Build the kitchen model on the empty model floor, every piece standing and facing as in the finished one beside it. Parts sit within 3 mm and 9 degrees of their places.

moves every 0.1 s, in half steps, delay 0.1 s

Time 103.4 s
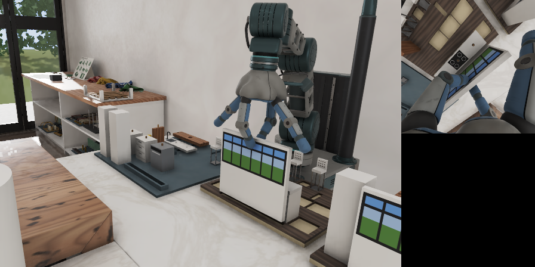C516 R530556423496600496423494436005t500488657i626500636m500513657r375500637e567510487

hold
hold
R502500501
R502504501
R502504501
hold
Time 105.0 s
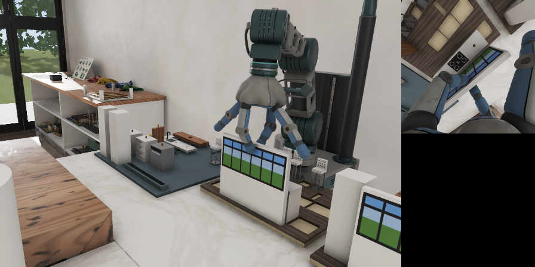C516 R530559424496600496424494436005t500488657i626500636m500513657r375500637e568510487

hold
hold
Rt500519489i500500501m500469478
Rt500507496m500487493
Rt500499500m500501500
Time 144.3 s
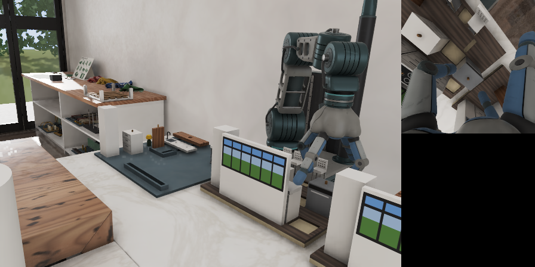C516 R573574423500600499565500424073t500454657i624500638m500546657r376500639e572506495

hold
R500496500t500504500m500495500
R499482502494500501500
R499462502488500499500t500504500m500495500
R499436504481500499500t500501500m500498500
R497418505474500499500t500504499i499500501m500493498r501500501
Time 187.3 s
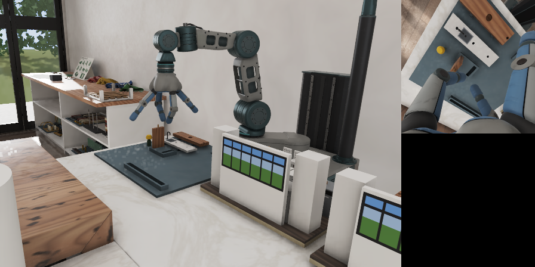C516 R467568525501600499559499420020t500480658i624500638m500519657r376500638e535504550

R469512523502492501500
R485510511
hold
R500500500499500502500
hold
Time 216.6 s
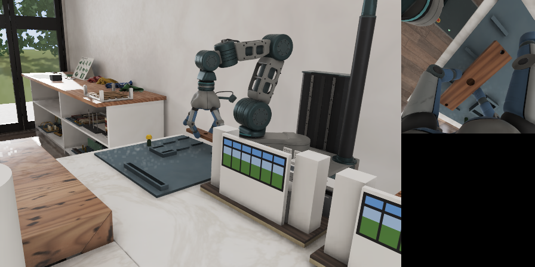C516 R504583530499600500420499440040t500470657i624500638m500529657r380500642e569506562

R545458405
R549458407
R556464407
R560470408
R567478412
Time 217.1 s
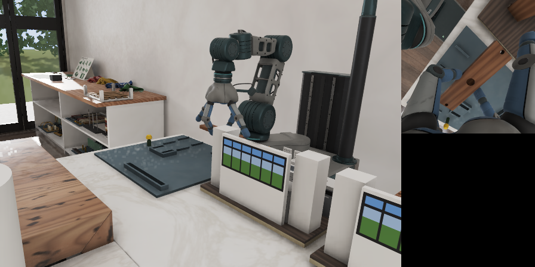C516 R517572505499600500420499440040t500470657i624500638m500529657r380500642e567507557

R572484416
R578488420
R581492423
R583496424
R582498426
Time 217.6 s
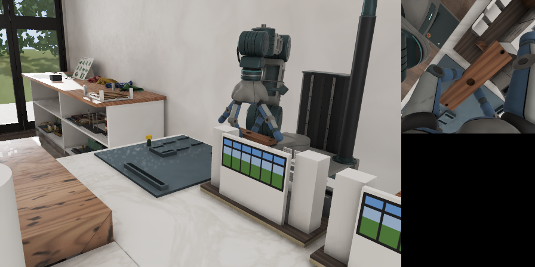C516 R537568483499600500420500440040t500470657i624500638m500529657r380500642e566507549

R579498423
R573500424
R560504432
R546508445
R529510462
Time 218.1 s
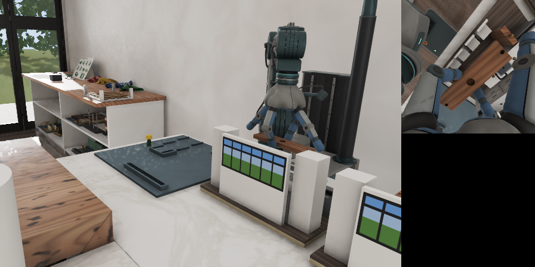C516 R557568464499600500420500440040t500470657i624500638m500529657r380500642e567504535

R517510475
R508508489
hold
hold
hold
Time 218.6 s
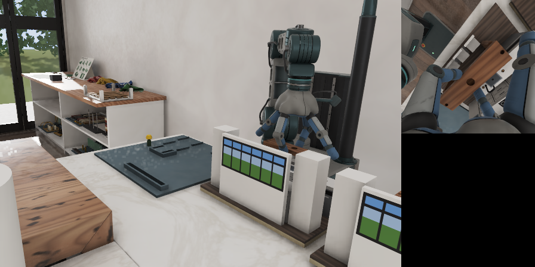C516 R561570458500600500420500440040t500470657i624500638m500529657r380500642e568504529

R500500500498500499500
R500504500498498496500
R499508502498498496500
R499510502
R500514500
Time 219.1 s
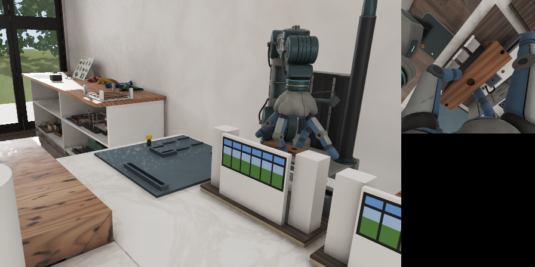C516 R561571458501600499421500439040t500470657i624500638m500529657r380500642e568504530

R500518500
R500514500
R500508500
hold
hold
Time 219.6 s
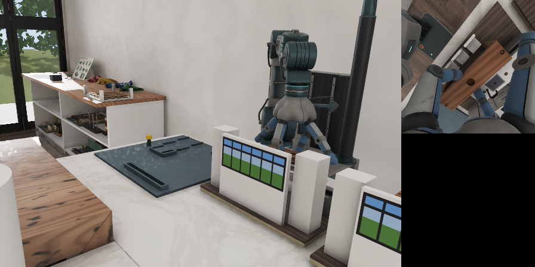C516 R561575458502600499421500439040t500470657i624500638m500529657r380500642e568504530

Rt500513495i502500498m500478490r497500497
Rt500504498i501500499m500492497r499500499
Rt500499500i499500500m500501500r501500500
Rt500497500i499500501m500503500r501500501
Rt500495500m500505500r501500501
Rr501500501
Rt500498500m500504500r499500500
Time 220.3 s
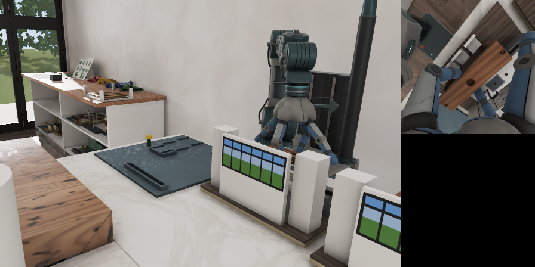C516 R561575458502600499421501439048t500466657i624500638m500533657r380500642e568504530

Rt500499500r498500498
Rm500502500r496500497
R500492500
R500484500r498500498
R500476500
R500474500t500499501r499500499
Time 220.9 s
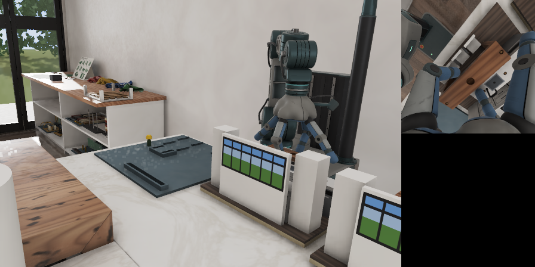C516 R561573458502600499421500439054t500464657i624500638m500536657r377500639e568504530

R500478500
R500484500
hold
hold
hold
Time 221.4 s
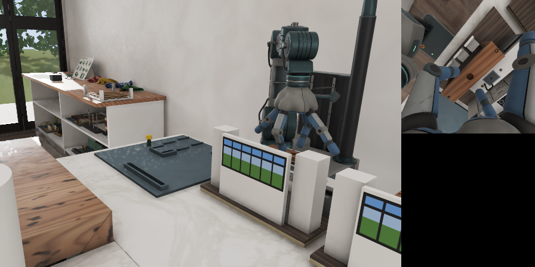C516 R561568458502600499421500439055t500463658i624500638m500536657r376500639e568504530

R488494511t500512500m500489501
R472488522t500504499i499500501m500496499
R451490539t500504499i501500500m500497500
R431498552t500502500m500497500
R419506563t500506499i499500501m500493498r501500500e487506547
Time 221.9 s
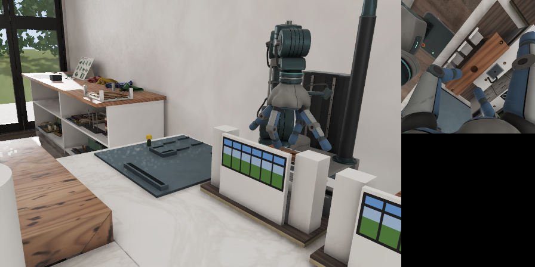C516 R557567461502600498421500439043t500469657i624500638m500531657r376500639e567504534

R414508569t500503500i499500500m500496500r499500499
R414510569502498501500m500498499r500500499
R416510568t500504499i497500502m500494498r503500502
R414512567t500501500i501500500m500499500r500500501
R413512568t500504498i500500501m500494498r501500501
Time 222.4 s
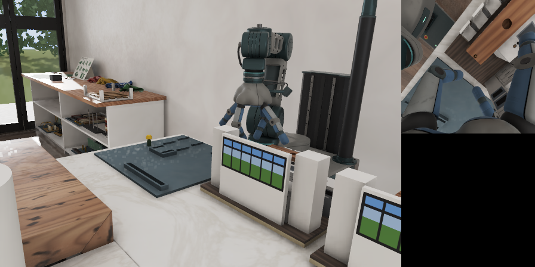C516 R536569478502600499421500438035t500473657i623500638m500527656r377500638e565505544

R413512568500500503500t500500501i502500499m500502502r498500499
R414514567t500501500i499500500m500498500r500500501
R414516567t500505499i497500503m500494498r505500505
R414516567502498501500t500501500i500500499m500499500r500500499
R414514567t500498501m500503502r498500498
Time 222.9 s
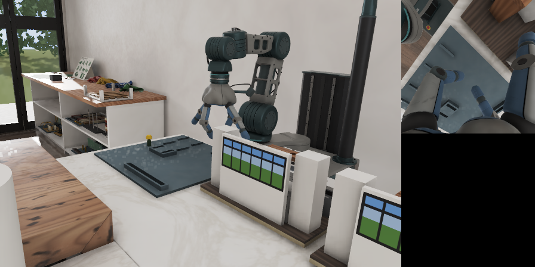C516 R511573497501600499422500438027t500477656i622500640m500522656r378500640e562504548

R412514565i502500498
R412514565500500503500
R412514565
R411512564m500501500
R411512564500500503500
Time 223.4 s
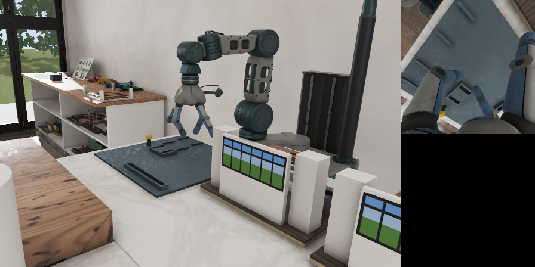C516 R488577515501600499423500437031t500475657i624500638m500525658r376500638e551503548

R411510564502498504500
R412510563
R414510559
R416512556
R428512550
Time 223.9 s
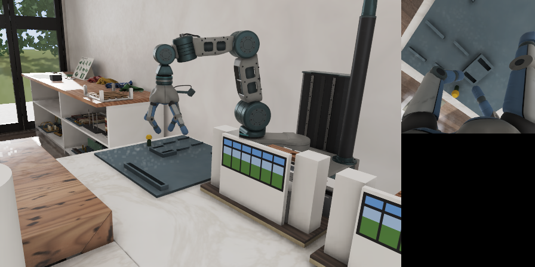C516 R464580532500600500423500436031t500475657i624500638m500525658r376500638e534505550

R442514540
R461514524
R476514513
R489510505
hold
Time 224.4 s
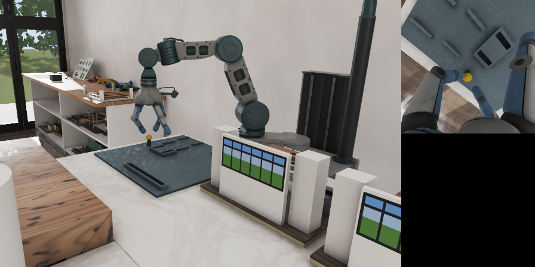C516 R451583542500600500423500436031t500475657i624500638m500525658r376500638e522509552

R500500500
hold
hold
R501510498500498500500
R501524498
R500536500
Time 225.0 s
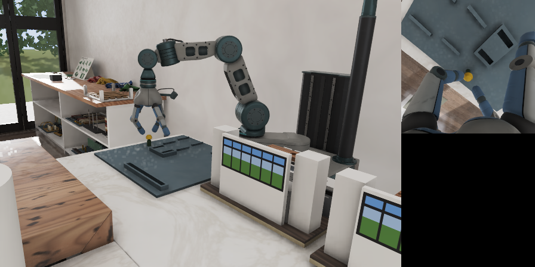C516 R450585542499600500423499436031t500475657i624500638m500525658r376500638e521509552

R500538500
R500532500
R500524500
hold
R500504500
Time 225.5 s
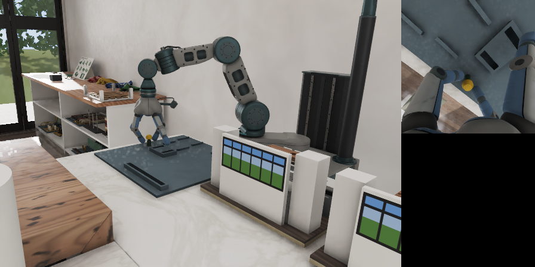C516 R450593542500600500424500435031t500475657i624500638m500525658r376500638e520510552

hold
hold
Rt500504500m500495500
hold
Rt500504500m500495500
Rt500504500m500495500
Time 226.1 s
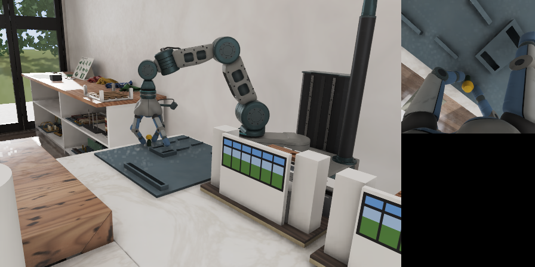C516 R450594542500600500424499435024t500478657i624500638m500522658r376500638e520510552

Rt500504500m500495500
Rt500505500m500495500
Rt500505500m500495500
Rt500505500m500495500
Rt500501499m500496498
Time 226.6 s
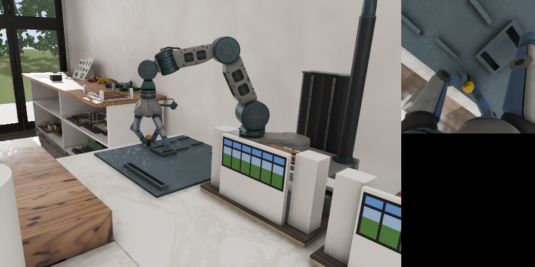C516 R450594542500600500424499435014t500483658i624500638m500516658r376500638e520510552

Rt500502498i497500502m500494496r503500503
R504492498i496500504r504500504
R513478492t500505498i495500505m500493497r505500505
R531466477i493500505m500494498
R555462460t500505499i496500503r503500502
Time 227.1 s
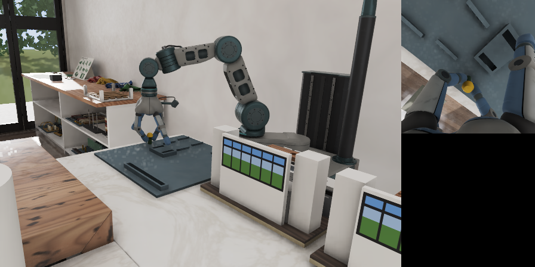C516 R452591541499600500424499436012t500484657i620500642m500515657r380500642e521509551

R577464447
R587466439i496500503r502500501e572478495
R591470437r505500504
R591474437
R592474433
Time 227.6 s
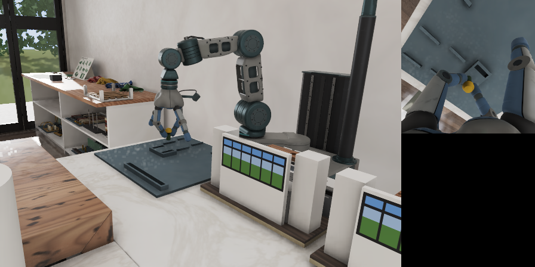C516 R473582526499600500424499436012t500485658i613500647m500516658r385500645e539503549

R590474431
R589474433
R589474433
R588474430
R588472427i499500501r499500499
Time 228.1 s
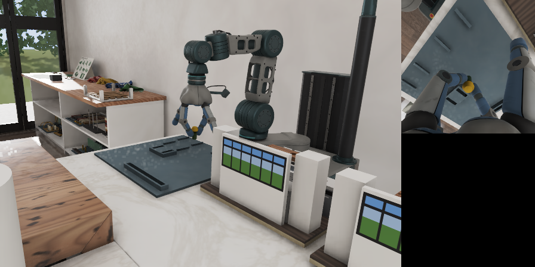C516 R497575509499600500424499436012t500485658i612500647m500516658r387500648e556503549

R588472427
R586474426
R586476426r502500501
R587478429i501500499
R587480429
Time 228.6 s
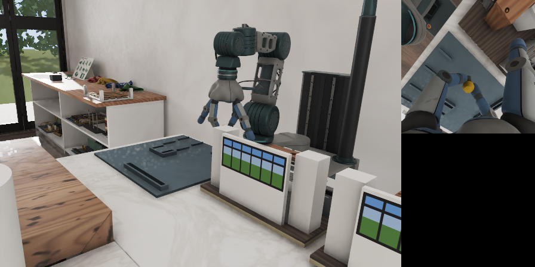C516 R520568490499600500423499436012t500485658i612500648m500516658r388500647e563505548

R590482429
R588486427i499500500e501498471
R590490429
R587492432
R589494433
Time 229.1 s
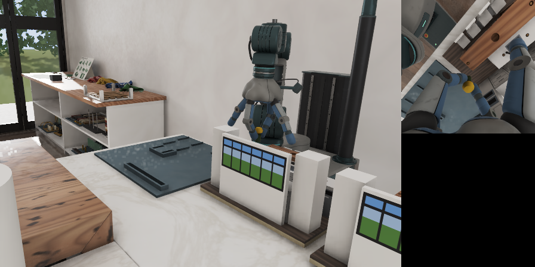C516 R541565473499600500423499436012t500485658i611500648m500516658r389500648e564505541

R580496439
R566500448
R549504461
R533510474
R516510487
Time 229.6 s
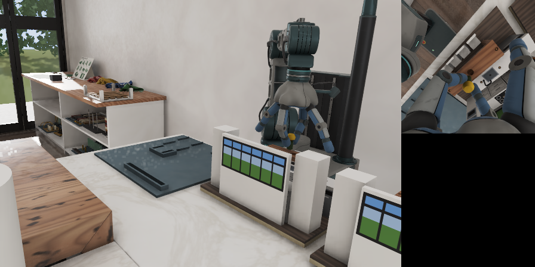C516 R561565457499600500424499436012t500485658i611500648m500516658r389500648e567504529

R505506496
hold
hold
hold
hold
R502502501
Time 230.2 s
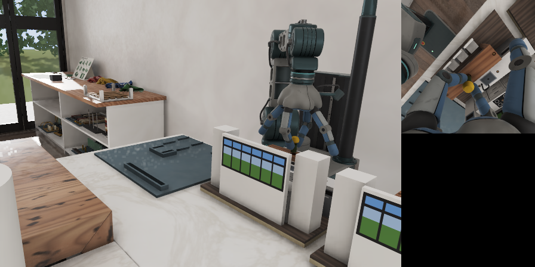C516 R562566456499600500424499436012t500485658i611500648m500516658r389500648e568503528

R502506501501498498500
R500508500
R497510500
R499510502
R500508500
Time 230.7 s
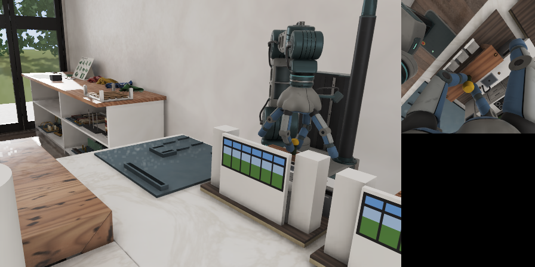C516 R563568456500600500424500435012t500485658i611500648m500516658r389500648e568503528

R500506500
R500504500
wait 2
Rt500502499m500497499
Rt500501500m500501500
Rt500498500m500502500
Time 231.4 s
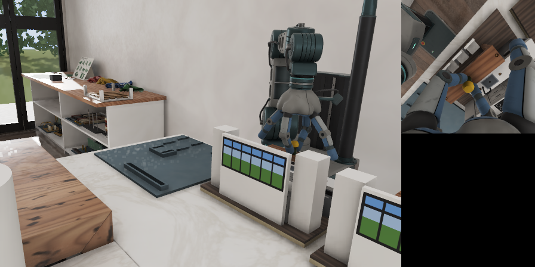C516 R563569456500600500424500435012t500485658i611500648m500516658r389500648e568503528

Rt500495500m500504500
Rt500489499i504500498m500510499r496500498
Ri508500495m500508499r492500494
Rt500495500i509500493r490500493
Ri508500493r492500493
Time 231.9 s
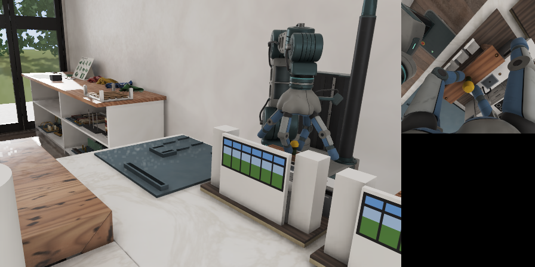C516 R563569456500600500424500435030t500475657i615500646m500524658r385500646e568503528

hold
Ri504500497r497500497
Rr498500498
hold
Ri501500499
R499492502t500488500m500512500r499500499
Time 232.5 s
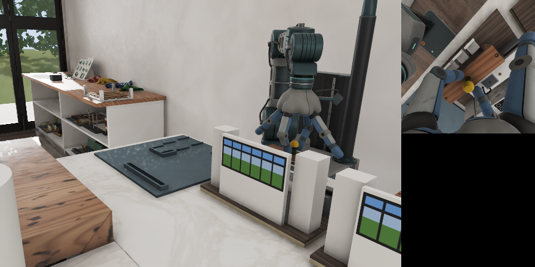C516 R563569456500600500424500435033t500474658i623500639m500526657r377500639e568503528

R499478502t500485500m500515500
R493462507
R484454516
R467454533
R446458555499502502500
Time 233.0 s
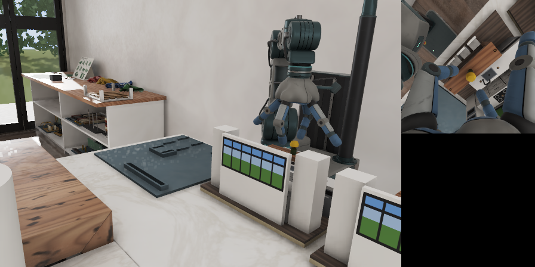C516 R560561459500600500424500435062t500460658i624500638m500540657r376500638e568504530

R429468570e485508556
R421484577
R418494574
R418498574
R418498574
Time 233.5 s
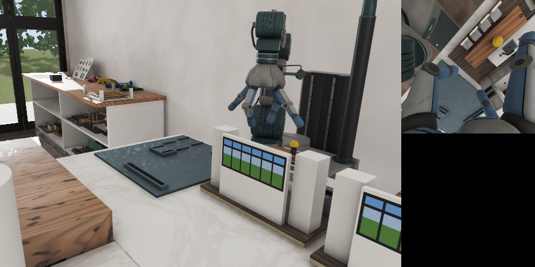C516 R543556475500600499424499435062t500459658i624500638m500541657r376500638e565505543

R417500576
R419500577
R421502581
R422506582
R424510583
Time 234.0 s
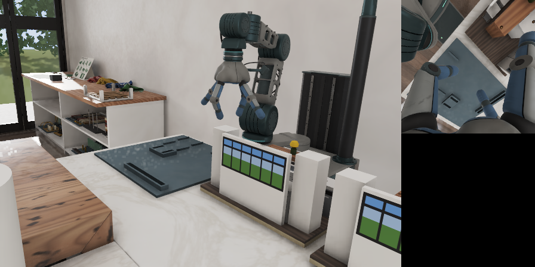C516 R520556498500600499424499435062t500459658i624500638m500541657r376500638e564506552

R424514581
R424520581
R423526578
R425530575500500500500
R432530565
